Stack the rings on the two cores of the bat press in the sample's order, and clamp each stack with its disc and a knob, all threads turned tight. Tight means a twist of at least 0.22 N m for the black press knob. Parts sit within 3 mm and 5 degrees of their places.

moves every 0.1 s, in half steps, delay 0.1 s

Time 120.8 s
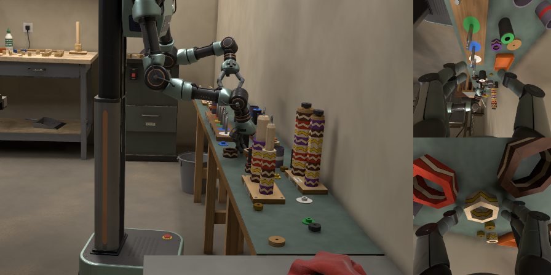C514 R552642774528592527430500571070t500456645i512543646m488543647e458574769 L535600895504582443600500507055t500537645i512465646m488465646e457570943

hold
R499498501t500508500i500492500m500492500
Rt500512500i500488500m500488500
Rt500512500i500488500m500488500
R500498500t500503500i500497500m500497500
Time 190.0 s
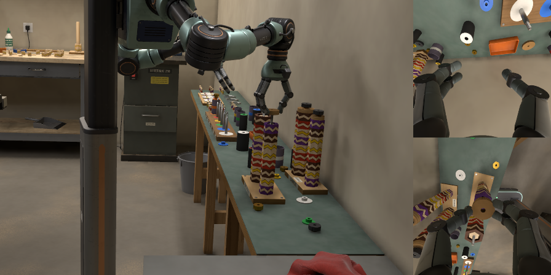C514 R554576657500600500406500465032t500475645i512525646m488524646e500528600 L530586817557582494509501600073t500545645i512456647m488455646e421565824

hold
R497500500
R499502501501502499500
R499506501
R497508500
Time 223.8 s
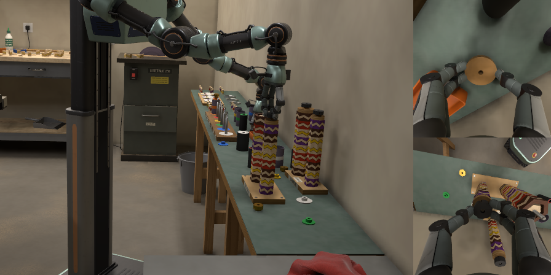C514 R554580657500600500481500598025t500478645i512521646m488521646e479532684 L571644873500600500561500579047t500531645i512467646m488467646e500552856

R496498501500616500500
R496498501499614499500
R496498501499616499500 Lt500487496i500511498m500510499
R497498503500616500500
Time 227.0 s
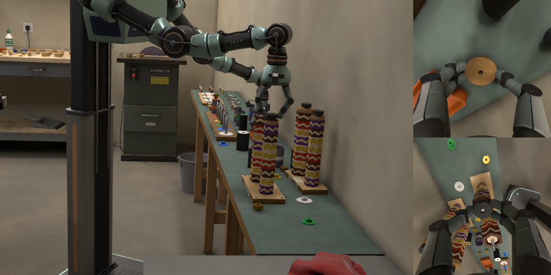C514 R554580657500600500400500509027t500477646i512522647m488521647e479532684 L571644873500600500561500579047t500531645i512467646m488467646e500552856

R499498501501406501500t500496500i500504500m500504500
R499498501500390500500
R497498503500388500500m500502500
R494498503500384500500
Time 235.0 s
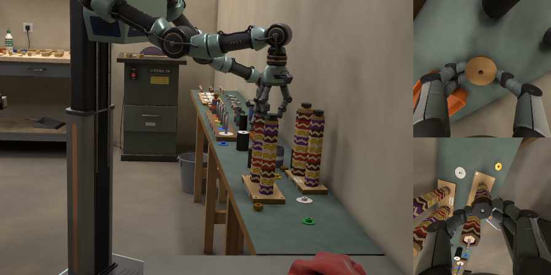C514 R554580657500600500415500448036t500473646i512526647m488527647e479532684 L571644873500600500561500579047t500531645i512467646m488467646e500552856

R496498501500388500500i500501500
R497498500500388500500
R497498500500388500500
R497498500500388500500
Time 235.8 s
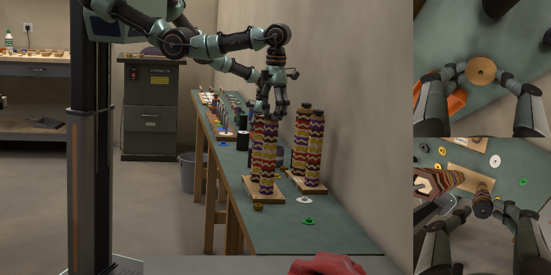C514 R553580657500600499554499416038t500472646i512527647m488527647e479533684 L571644873500600500561500579047t500531645i512467646m488467646e500552856

R496498498500390500500
R496498498500388500500
R497498500501388501500
R497498500500388500500
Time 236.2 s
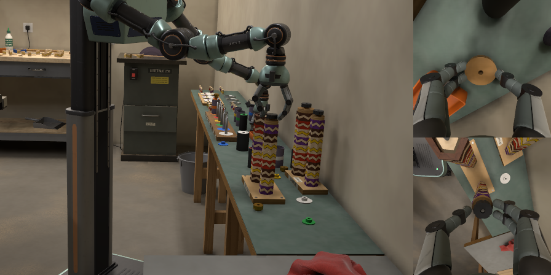C514 R553580657500600499595499469038t500472646i512527647m488527647e479533684 L571644873500600500561500579047t500531645i512467646m488467646e500552856

R499498499500390500500
R497500500500390500500
R497498500500388500500
R497498500500388500500
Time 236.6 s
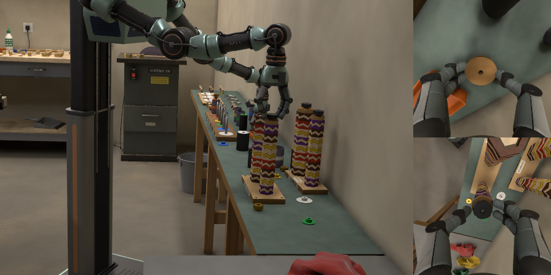C514 R553580657500600500584500555038t500472646i512527647m488527647e479533684 L571644873500600500561500579047t500531645i512467646m488467646e500552856

R499498499500390500500
R500498500500388500500
R499498501500396500500
R499498501500432500500
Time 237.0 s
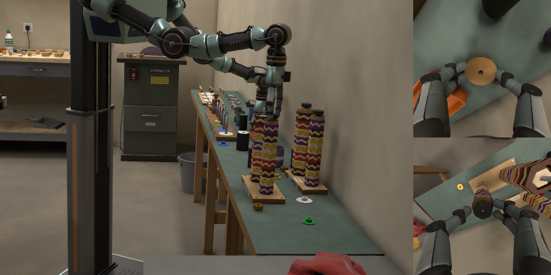C514 R553580657500600500530500595038t500472646i512527647m488527647e479532684 L571644873500600500561500579047t500531645i512467646m488467646e500552856

R499498501499474499500
hold
R497498500500500500500
R497498500
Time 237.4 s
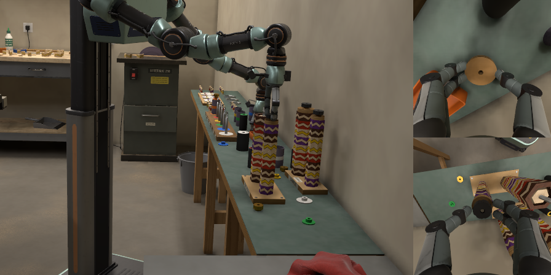C514 R554580657500600500500500600038t500472646i512527647m488527647e479532684 L571644873500600500561500579047t500531645i512467646m488467646e500552856

hold
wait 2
Rt500509500i500491500m500491500
R497498500500502500500t500504499i500497499m500497499
R497498500500504500500t500512496i500491497m500490497
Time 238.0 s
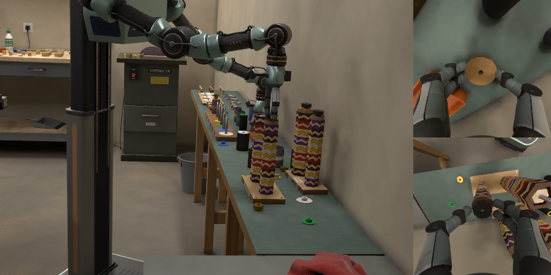C514 R554580657500600500500500600036t500473646i512526647m488526647e479532684 L571644873500600500561500579047t500531645i512467646m488467646e500552856

R497498500500506500500t500501500i500495500m500494500
R496498501500506500500i500501500m500499500
R496496501500506500500t500509498i500494499m500495499
R497498500500510500500t500520492i500487495m500487495
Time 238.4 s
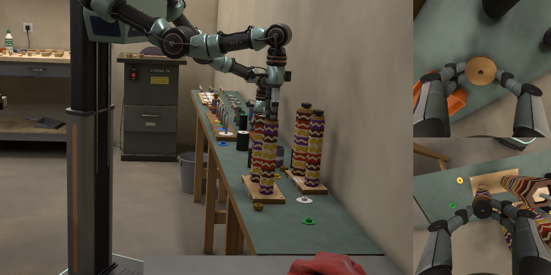C514 R553580657500600500504500600028t500476646i512521647m488521647e479532684 L571644873500600500561500579047t500531645i512467646m488467646e500552856

R497498500500520500500t500527487i500481493m500482493
R497498503499554499500t500525488m500482493
R497498503499592499500t500525488i500481493m500480492
R497496503500610500500t500525489m500480493
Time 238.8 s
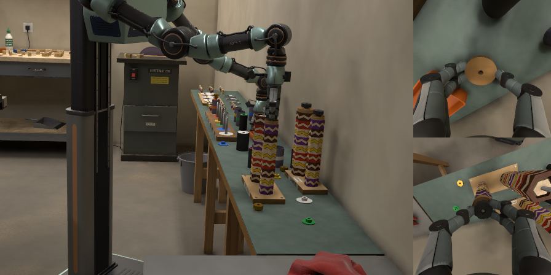C514 R553581656500600500523500597023t500480645i512520646m488520646e479533684 L571644873500600500561500579047t500531645i512467646m488467646e500552856

R497496503500614500500
R497496503500618500500
R497498503500618500500
R499498501500618500500
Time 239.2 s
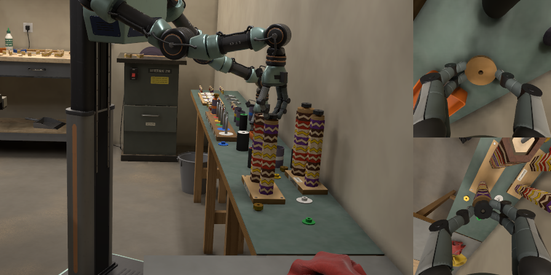C514 R553581657500600500585500552023t500479645i512520646m488520646e479533684 L571644873500600500561500579047t500531645i512467646m488467646e500552856

R499496501500618500500
R499498501499618499500
R499498501499616499500
R499498501500618500500
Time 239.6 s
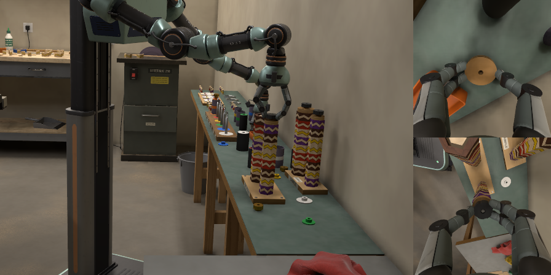C514 R553581657500600500596500472023t500479645i512520646m488520646e479533684 L571644873500600500561500579047t500531645i512467646m488467646e500552856

R499498501500620500500
R499498501500616500500
R499498501500612500500
R496498498500590500500i500484494m500478491
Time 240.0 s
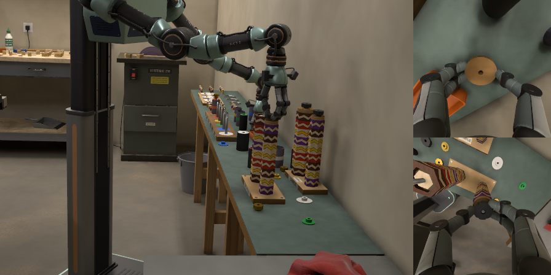C514 R554581658500600500544500410023t500479645i512519645m488522647e479533685 L571644873500600500561500579047t500531645i512467646m488467646e500552856

R492498497500566500500i500487495m500475490
R486498497501536501500t500524489m500471489 Lt500485496i500514498m500513498
hold
Ri500492497
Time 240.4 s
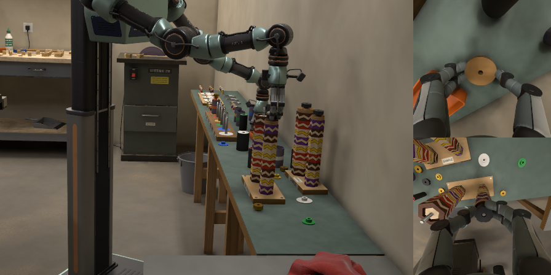C514 R555580658501600500498500400019t500482644i512513644m488524647e479532685 L571644873499600500561501579047t500531644i512467646m488467646e500552857

hold
Rt500517493i500494498m500478493 L496496501
R483498499499500501500t500506498i500498499m500492498 L496472501503500497500
Rt500499500i500501500m500501500 L494440497501504499500
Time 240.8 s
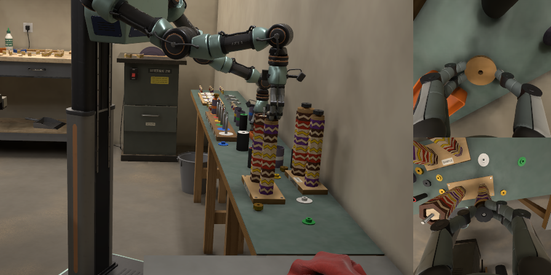C514 R555580658501600500497500400019t500482644i512513645m488524647e479532684 L571644873499600500561501579047t500531644i512467646m488467646e500552857

R482498498500498503500t500498500i500502500m500502500 L488410478503516500500
R483498497501498501500t500497500i500503500m500503500 L482400457503526503500t500486496i500513497
R483498497501496501500t500496500i500504499m500503500 L478398438501532504500
Rt500492500i500512500m500505499 L476404430501534504500
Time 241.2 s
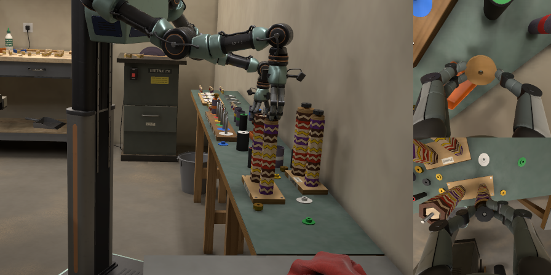C514 R555580658501600500499500400024t500480645i512515645m488528647e479532684 L570630869498600502569500572046t500531644i512467647m488467646e493549867

R485490495t500493501i500515501m500503500 L473410427501536504500
R485478495i500517501m500499499 L470414424498538504500t500486497i500512498m500511499
R490468498i500508501m500497500 L472420428498540504500
R497462500t500499500i500501501 L476426433498540504500
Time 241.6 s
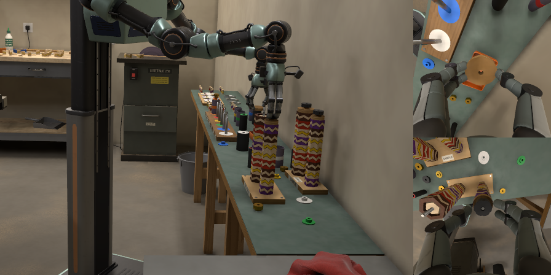C514 R553578657500600500500500400041t500472645i512530646m488530647e479532684 L564609853496600503587502550047t500531645i512467646m488467647e490544873

R500460500t500499500i500497501 L477430437497540503500
R500460500 L475434444497538503500
R497464500i500498500 L469430446496540501500t500488497i500510498m500510498
R494470500 L468428448497540500500
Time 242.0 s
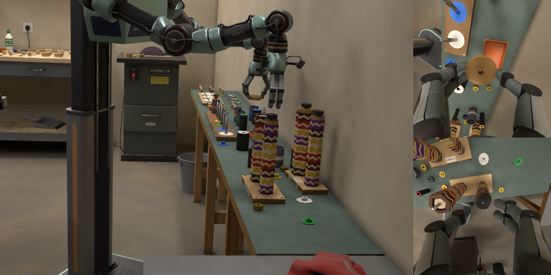C514 R554570657500600500500500400040t500471645i512529647m488528647e480530684 L559595840495600503597504523047t500531645i512467646m488468647e490541875

R493484498 L464426449496538498500m500509498
R496494498 L462422448496538498500
L460418448496536498500
L459422450496530498500
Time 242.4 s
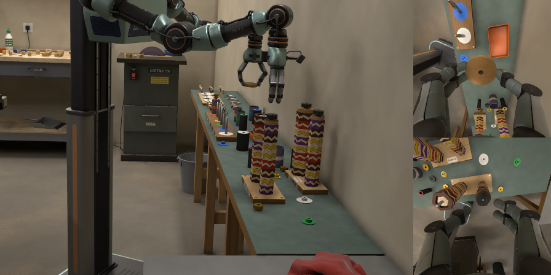C514 R554567657500600500500500400040t500471645i512528647m488528647e481528684 L553582831497600502600503498047t500531645i512467646m488467647e492534879

L463434458497524497500
L471450469497516497500
L482470484
hold
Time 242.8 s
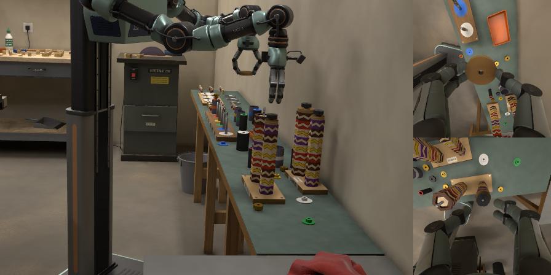C514 R554567657500600500500500400040t500471645i512528647m488528647e481528684 L546568821500600501598500479047t500531645i512467646m488467647e495529880

hold
hold
hold
L494498500 B502496500
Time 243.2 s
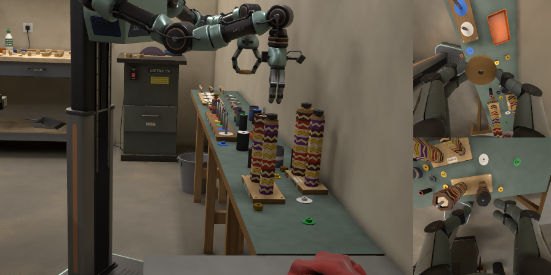C514 R554567658500600500500500400040t500471645i512528647m488528647e481528684 L546567821500600500598500479047t500531645i512467646m488467647e495529880

B505490500
B509482500
B513474500
B518466500
